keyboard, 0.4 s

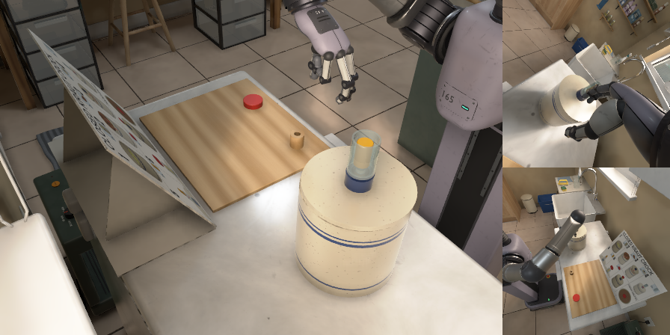R 111 406 621, 0 100 -1, 51 -1 -86, 60, tips 13 3 105, 20 76 106, 5 76 105, -8 34 55. Base. Camera 684, -1 68 73, 100 2 0

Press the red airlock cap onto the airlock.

> a29 f39 w80 q2
